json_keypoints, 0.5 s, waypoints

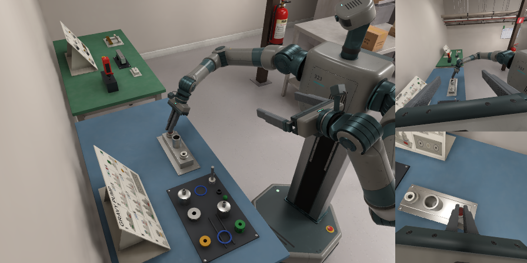R 535 -576 88, 47 -5 -88, -11 -99 0, 13. L 547 36 577, -24 -92 -31, -97 22 9, 128. Base. Camera 1185 405 1076, -50 -57 -65, -75 66 -1
{"right": {"points": [477.9, -570.1, 193.2, 536.3, -559.9, 87.6, 532.8, -592.2, 87.5]}, "left": {"points": [575.2, 146.9, 614.0, 474.9, 52.8, 583.3, 618.7, 20.1, 570.3]}, "base": [0.0, 0.0, 0.000]}

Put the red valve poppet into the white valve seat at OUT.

{"right": {"points": [478.6, -568.9, 192.1, 537.2, -553.5, 86.1, 532.4, -597.7, 86.4]}, "left": {"points": [575.2, 146.8, 613.8, 474.9, 52.6, 583.1, 618.7, 20.0, 570.3]}}
